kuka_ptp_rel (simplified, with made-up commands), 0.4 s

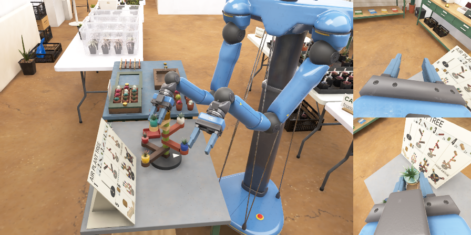R joints 21 6 123 28 -85 -27, 568 -296 283, 75 20 -63, 26 -97 0, 38. L joints -25 29 102 -31 -79 -154, 697 46 383, 85 15 -50, 17 -99 0, 56. Torso joints 705. Base. Camera 1343 476 989, -65 -54 -53, -65 76 2

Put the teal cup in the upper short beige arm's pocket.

R: PTP_REL {A1 -0.02, A2 -0.07, A3 -0.10, A4 0.05, A5 0.19, A6 -0.07}
R: GRIP(58.1)
L: PTP_REL {A1 0.04, A2 0.04, A3 -0.12, A4 0.03, A5 0.06, A6 0.01}
